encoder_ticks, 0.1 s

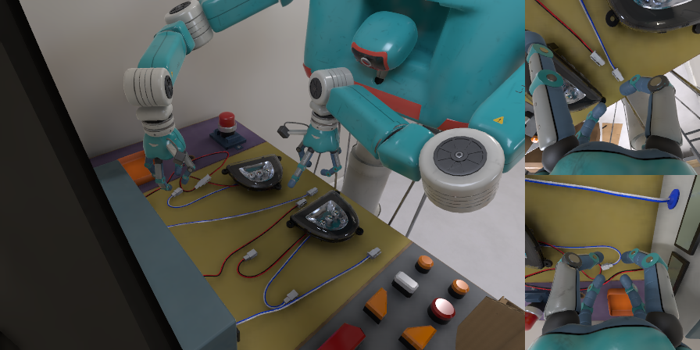R joints 54 41 -60 82 -110 85 -80, 492 -228 961, -3 3 -100, 60 -80 -4, 38, tips 0 -26 123, 25 0 123, 0 25 123, -25 0 123. L joints 56 5 -83 107 -126 96 23, 211 -41 950, 0 0 -100, 4 -100 0, 30, tips 0 22 111, 95 0 110, 0 -21 111, -96 0 108. Torso joints 610. Base. Camera 717 284 1403, -55 -55 -63, -73 69 3
2665,2515,1370,2982,795,3013,1141,38,0,-26,123,25,0,123,0,25,123,-25,0,123,2687,2101,1105,3266,618,3141,2306,30,0,22,111,95,0,110,0,-21,111,-96,0,108,610,0,0,2048

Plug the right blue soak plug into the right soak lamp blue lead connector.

2623,2593,1381,3070,792,3009,1199,38,0,-26,123,26,0,123,0,26,123,-26,0,123,2700,2076,1097,3245,623,3128,2266,29,0,22,111,97,0,108,0,-21,110,-95,0,109,610,0,0,2048
